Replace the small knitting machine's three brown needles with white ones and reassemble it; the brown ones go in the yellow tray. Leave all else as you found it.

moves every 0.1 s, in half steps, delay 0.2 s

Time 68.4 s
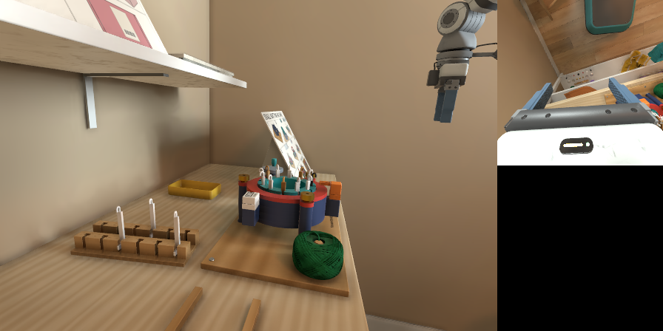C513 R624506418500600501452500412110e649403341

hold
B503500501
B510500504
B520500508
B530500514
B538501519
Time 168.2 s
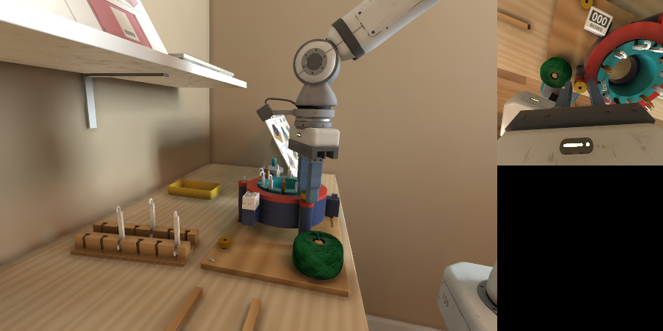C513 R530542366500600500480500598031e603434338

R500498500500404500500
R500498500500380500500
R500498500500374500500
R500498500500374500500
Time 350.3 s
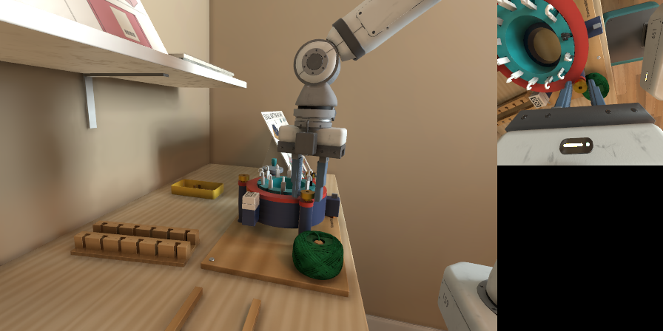C513 R530542366500600500593500463031e604434338

R500500500500382500500
R500500500500424500500
R500500500500470500500
hold
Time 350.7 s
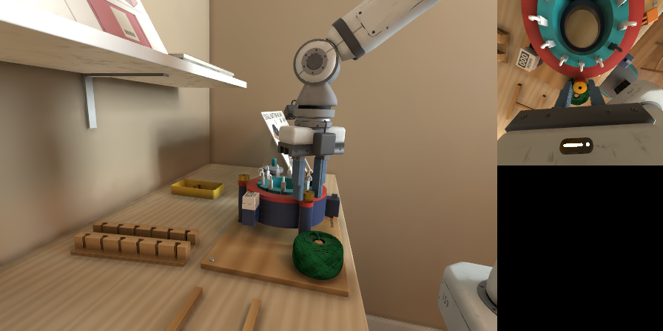C513 R530542366500600500588500548031e604434338

hold
R500500500500504500469
R500500500500514500500
R500500500500554500500
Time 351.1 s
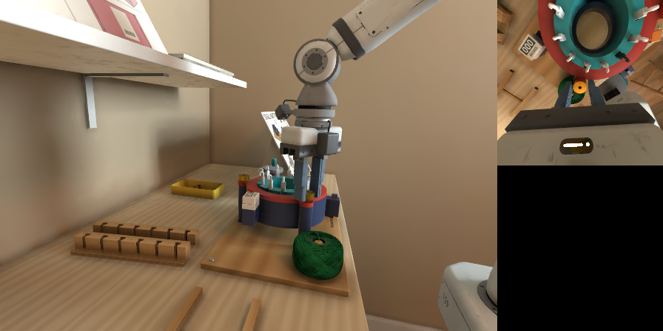C513 R530542366500600500581500559031e604434338

R500500500500596500500
R500500500500620500500
R500500500500624500500
R500498500500626500500
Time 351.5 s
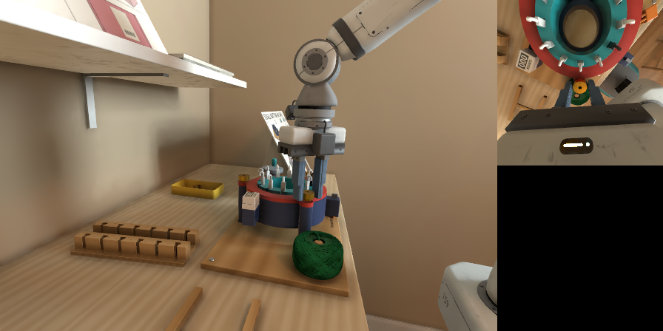C513 R530542366500600500596500527031e604434338

R500498500501626498500
R500498500501626498500
R500498500500624500500
R500498500500626500500
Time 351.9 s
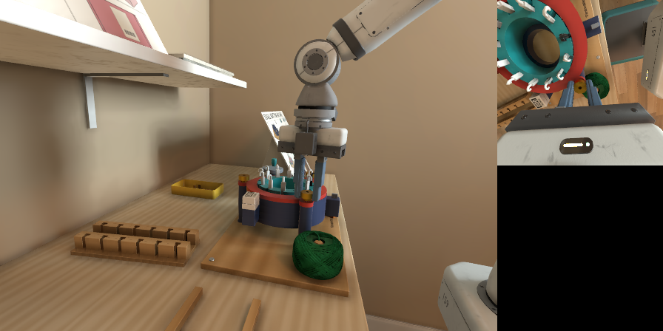C513 R530542366500600500581500441023e604434338

R500498500501626498500
R500498500501626498500
R500498500500626500500
R500498500500626500500
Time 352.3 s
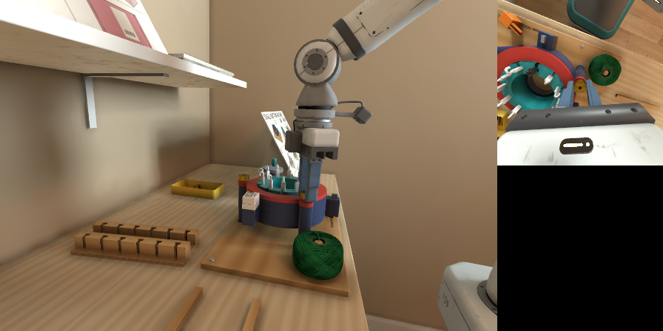C513 R530542366500600500505500400023e604434338

R500498500500624500500
R500498500500624500500
R500498500501626498500
R500498500501626498500
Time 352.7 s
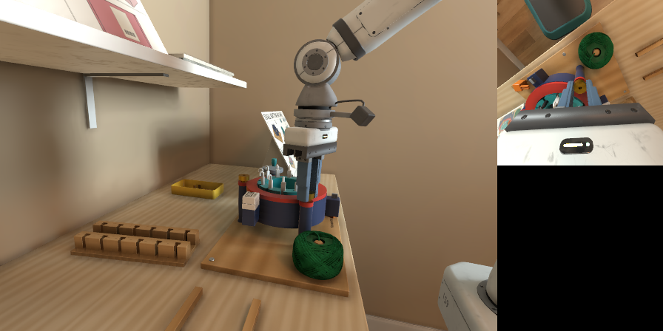C513 R530542366499600500425500433023e604434338

R500498500500626500500
R500498500500626500500
R500498500500626500500
R500498500500626500500
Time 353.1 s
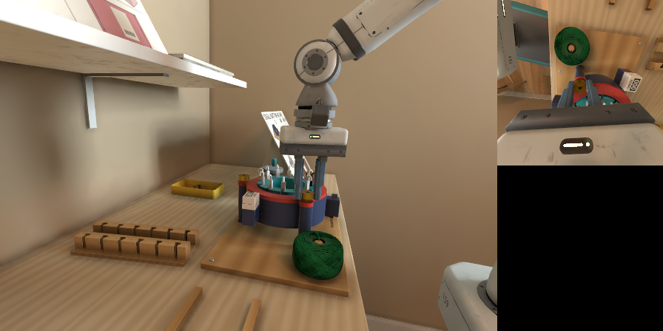C513 R530542366500600500401500516023e604434338

R500498500500626500500
R500498500500624500500
R500498500500616500510
R500498500500574500508
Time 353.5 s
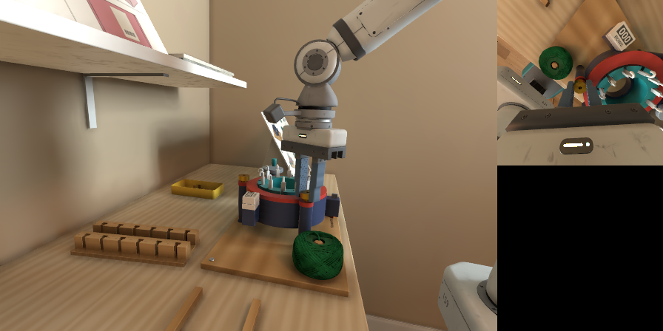C513 R530542366499600500442500581023e604434338

R500498500500518500500
R500498500500452500500
R501500498500402500500
R501500498500378500500
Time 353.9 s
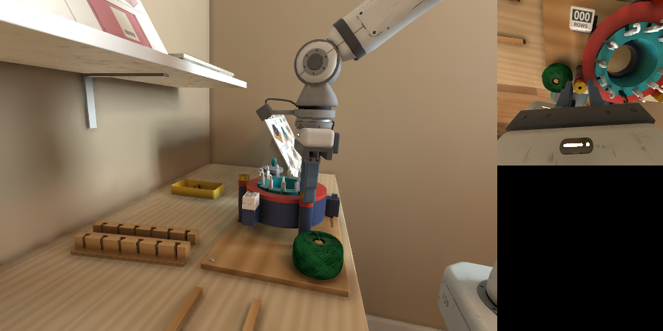C513 R530542366499600500502500600032e604434338

R502500501500374500500
R502500501500374500500
R500500500500374500500
R500498500500376500500
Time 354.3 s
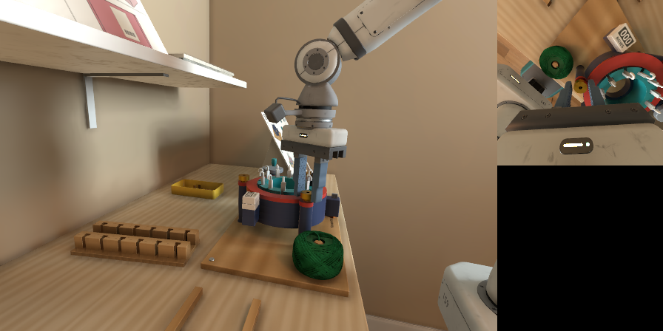C513 R530542365499600500440499580031e604434337

R500498500500376500500
R500500500500374500500
R500500500500374500500
R500500500501374498500
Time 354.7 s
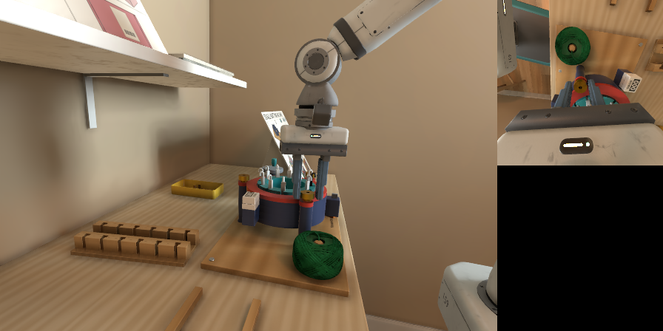C513 R530541366499600500400499492031e604434337

R500500500500374500500
R500500500500374500500
R500500500500374500500
R500500500500374500500
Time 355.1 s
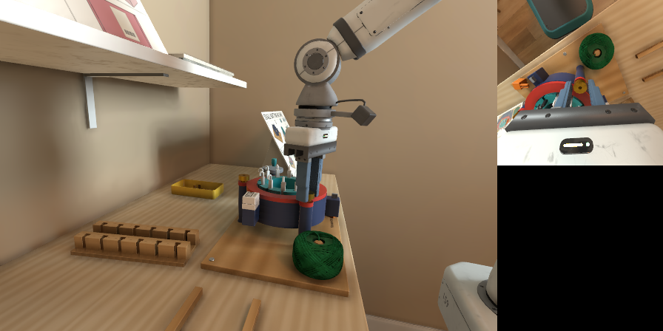C513 R530542366500600500444500417031e604434337

R500500500500376500500
R500498500500376500500
R500498500500374500500
R500500500500374500500
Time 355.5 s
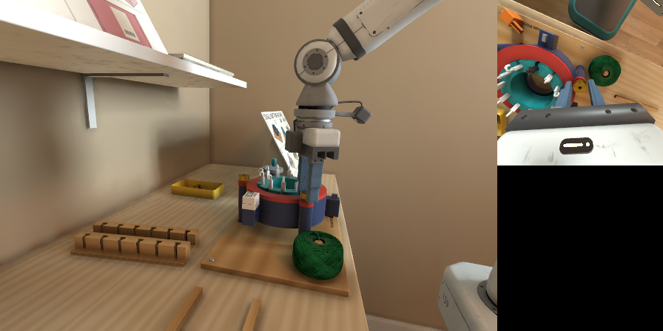C513 R530542366500600500530500405031e604434338

R500500500500374500500
R500500500500374500500
R500500500500374500500
R500500500500374500500
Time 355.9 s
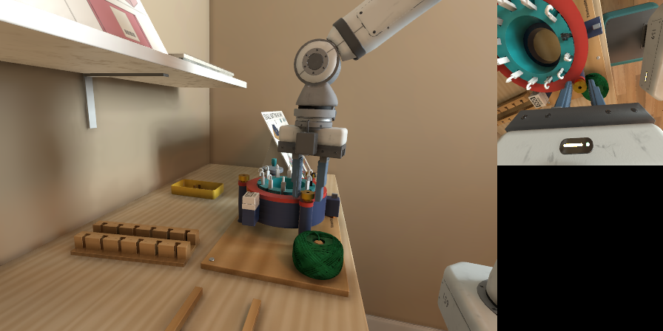C513 R530542366500600500593500464031e604434338

R500500500500384500500
R500500500500424500500
hold
hold
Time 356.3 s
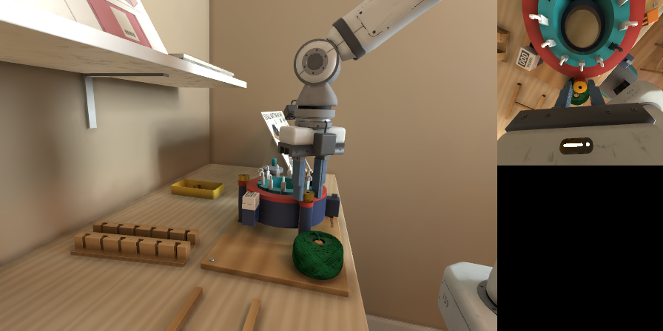C513 R530542366500600500588500548031e604434338

hold
R500498500500504500469
R500498500500514500500
R500500500500554500500
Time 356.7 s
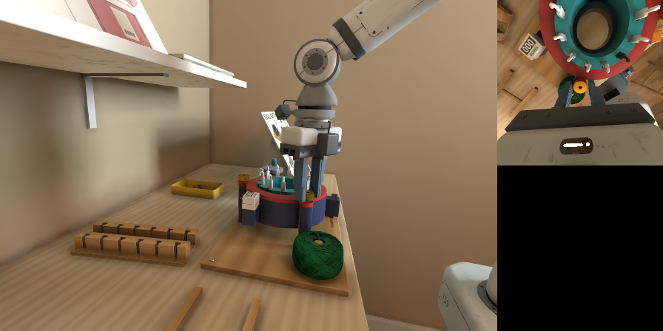C513 R530542366500600500580500559031e604434338

R500500500500596500500
R500500500500620500500
R500500500500624500500
R500500500500626500500
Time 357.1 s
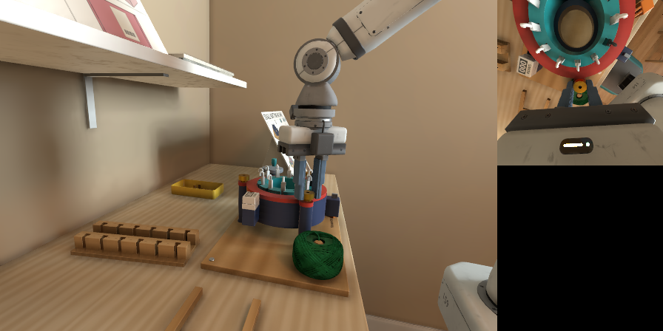C513 R530541366500600500599500517024e604434338

R500500500500626500500
R502500501500626500500
R502500501500626500500
R502500501500626500500
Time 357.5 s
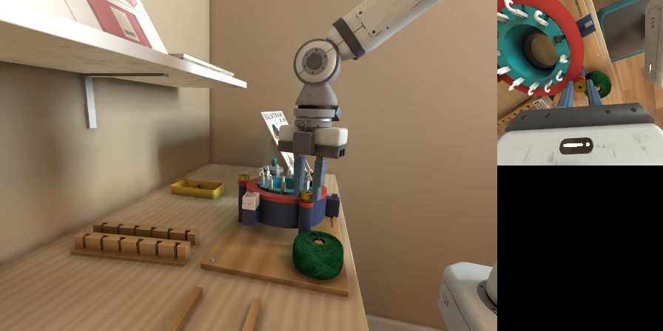C513 R530542366500600500575500434024e604434338

R502500501501626498500
R502500501501626498500
R502500501501626498500
R503500499500624500500
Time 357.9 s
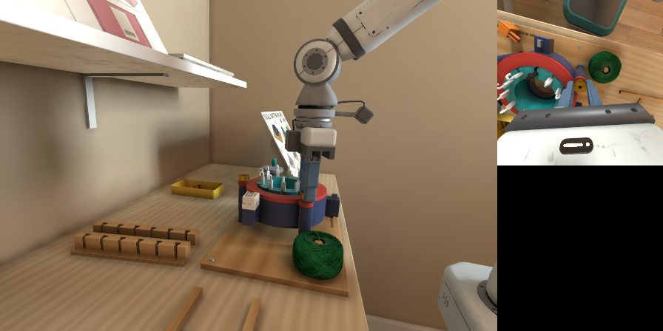C513 R530542366500600500495500400024e604434338

R503500499500624500500
R501500498501626498500
R501502498501626498500
R501500498500626500500
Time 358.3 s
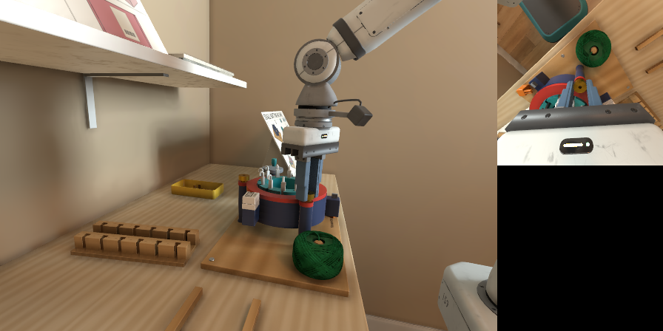C513 R530542366499600500419499441024e604434338

R501500498500626500500
R501500498500626500500
R501502498500626500500
R501502498500626500500
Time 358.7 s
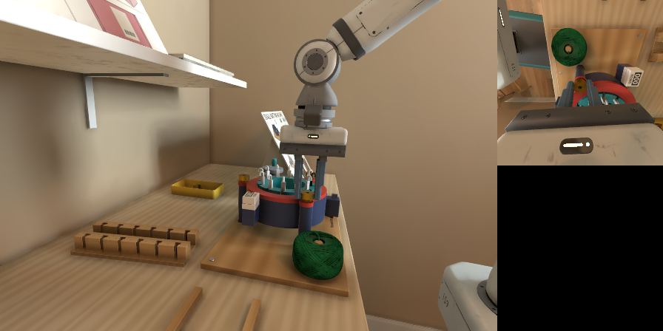C513 R530542366500600500404500527024e604434338

R501502498500624500500
R500502500500624500500
R500502500500618500510
R500502500500574500507
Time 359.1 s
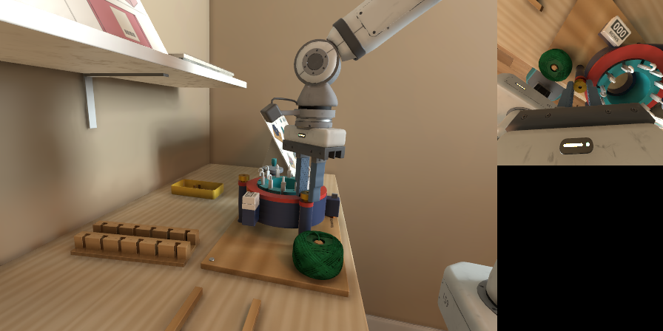C513 R530542366500600500460500592024e604434338

R500500500500518500500
R500498500500452500500
R500498500500402500500
R500500500500378500500
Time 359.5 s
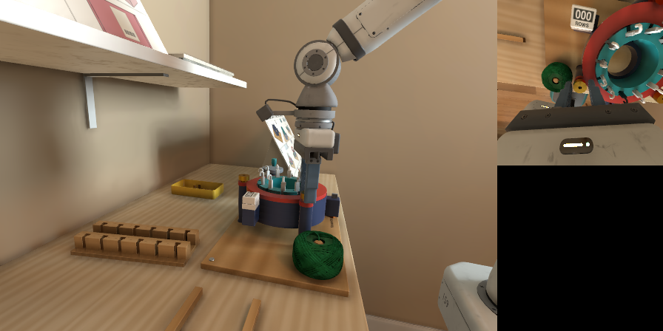C513 R530542366500600500498500600031e604434338

R500500500500374500500
R500500500500374500500
R500500500500374500500
R500500500500374500500
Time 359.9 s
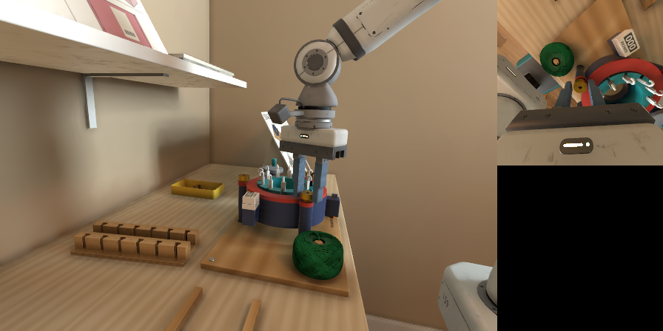C513 R530542366500600500423500564031e604434338

R500500500500374500500
R500500500498376499500
R500500500498376499500
R500500500500374500500
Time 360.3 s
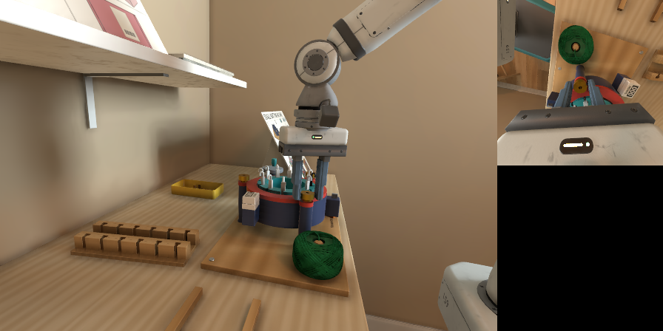C513 R530542366500600500402500480031e604434338

R500500500500374500500
R501500498500374500500
R500500500500374500500
R500498500500374500500
